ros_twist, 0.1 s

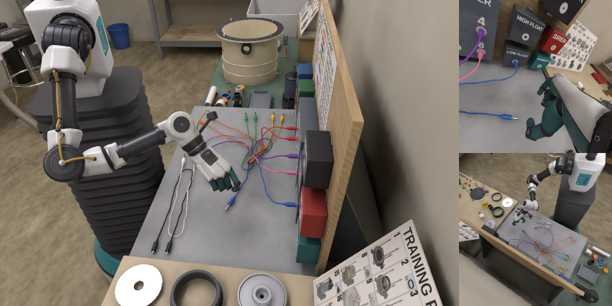R 398 -457 908, 15 1 -99, 60 -79 8, 37, tips 15 11 112, 15 83 113, 6 44 74, -10 40 66, -21 39 60. Base. Camera 341 -1115 1583, 9 76 -64, 99 -16 -5

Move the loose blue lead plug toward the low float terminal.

twist: {linear: {x: 0.012, y: -0.010, z: -0.053}, angular: {x: 0.08, y: 0.05, z: 0.52}}
gripper: {position: 0.038}
thumb: {thumb_x: 0.000, thumb_y: 0.000, thumb_z: 0.000}
index: {index_x: 0.000, index_y: 0.000, index_z: 0.000}
middle: {middle_x: 0.000, middle_y: 0.000, middle_z: 0.000}
ring: {ring_x: 0.000, ring_y: 0.000, ring_z: 0.000}
little: {little_x: 0.000, little_y: 0.000, little_z: 0.000}
cmd_vel: {linear: {x: 0.000, y: 0.000}, angular: {z: 0.00}}
